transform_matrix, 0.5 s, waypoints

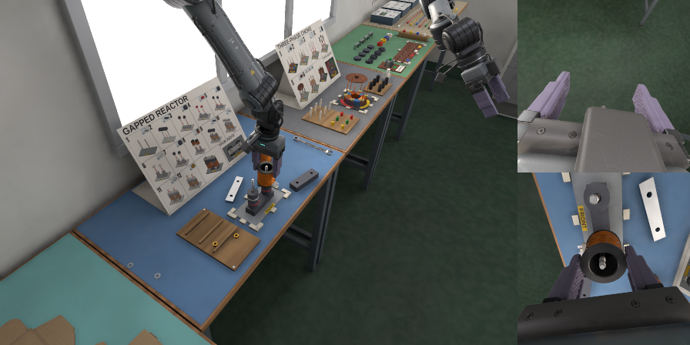R 126 -432 125, 0 0 -100, -98 -22 1, 58. L 563 0 334, 71 1 -71, 0 -100 0, 94. Base. Camera 647 -1016 799, -52 54 -66, 73 68 -1
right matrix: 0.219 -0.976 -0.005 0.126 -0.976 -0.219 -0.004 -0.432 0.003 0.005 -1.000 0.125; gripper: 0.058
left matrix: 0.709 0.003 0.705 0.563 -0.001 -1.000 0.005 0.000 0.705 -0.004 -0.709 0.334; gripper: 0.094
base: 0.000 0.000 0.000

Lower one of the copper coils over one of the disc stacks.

right matrix: 0.218 -0.976 -0.004 0.126 -0.976 -0.218 -0.004 -0.432 0.003 0.005 -1.000 0.082; gripper: 0.051
